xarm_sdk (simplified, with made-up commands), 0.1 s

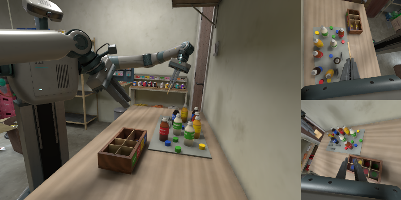R 578 75 1031, 17 63 -76, 47 -73 -50, 23. L 559 472 1051, -14 -42 -90, -86 -39 32, 3. Base. Camera 978 -325 1180, -56 79 -24, 81 59 4
right.set_servo_cartesian([578.1, 75.4, 1031.0, -146.6, -24.9, 17.3])
right.set_gripper_position(152)
left.set_servo_cartesian([558.6, 471.6, 1050.9, 160.5, -18.2, -59.4])
left.set_gripper_position(19)
base.move(0.0, 0.0, 0.0)

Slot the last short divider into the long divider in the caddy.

right.set_servo_cartesian([571.9, 70.4, 1069.6, -134.0, -31.2, 11.9])
left.set_servo_cartesian([556.5, 415.7, 1067.0, 149.3, -26.4, -53.6])
left.set_gripper_position(0)
base.move(0.0, -0.1, 0.0)
